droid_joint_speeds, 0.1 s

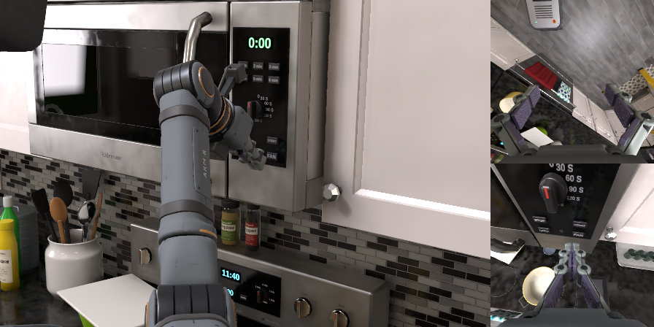R joints 72 -1 69 -31 -91 -157, 743 -327 1493, 66 -51 -56, -61 -79 0, 0. L joints 5 146 109 146 -78 11, 402 338 1432, 0 0 -100, 0 100 0, 106. Torso joints 930. Camera -270 -196 1702, 97 -11 -21, -11 -99 1

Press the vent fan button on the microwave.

[0.08, 0.04, -0.14, 0.03, 0.06, 0.02, 1.00, 0.00, -0.01, 0.00, -0.01, 0.00, 0.00, 0.00, 0.000]
